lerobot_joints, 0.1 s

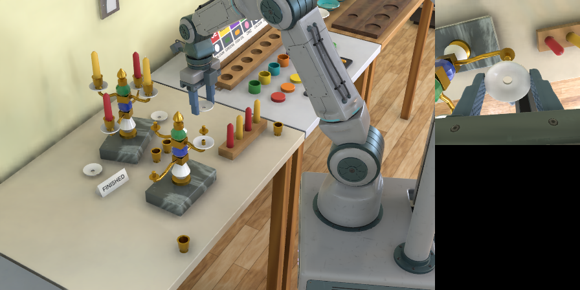R joints 11 24 -29 106 13 57 -13, 440 -259 216, -5 4 -100, -54 -84 0, 52. Torso joints 592. Base. Camera 233 1153 1153, 9 -79 -60, -99 -11 -1
{"j1.pos": 11.2, "j2.pos": 23.6, "j3.pos": -28.8, "j4.pos": 106.2, "j5.pos": 12.8, "j6.pos": 57.3, "j7.pos": -12.8, "grip.pos": 47, "t1.pos": 591.5, "forward.pos": 0.0, "left.pos": 0.0, "turn_left.pos": 0.0}

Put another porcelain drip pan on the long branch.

{"j1.pos": 10.3, "j2.pos": 24.6, "j3.pos": -30.0, "j4.pos": 106.6, "j5.pos": 14.0, "j6.pos": 56.3, "j7.pos": -13.8, "grip.pos": 43, "t1.pos": 590.7, "forward.pos": 0.0, "left.pos": 0.0, "turn_left.pos": 0.0}
